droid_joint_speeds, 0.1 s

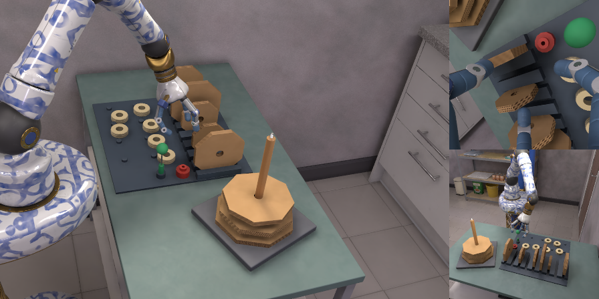R joints -33 36 0 105 -37 40 -55, 513 178 168, 28 -29 -92, -41 83 -39, 76, tips 0 -47 147, 40 23 147, -40 23 147. Torso joints 580. Base. Camera 43 -947 1091, 37 68 -63, 91 -39 11

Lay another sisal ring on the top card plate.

[0.30, 0.35, 0.34, -0.22, 0.54, -0.06, -0.11, 0.46, 0.000, 0.000, 0.000, 0.000, 0.000, 0.000, 0.000, 0.000, 0.000, 0.000, 0.000, 0.000, 0.00]
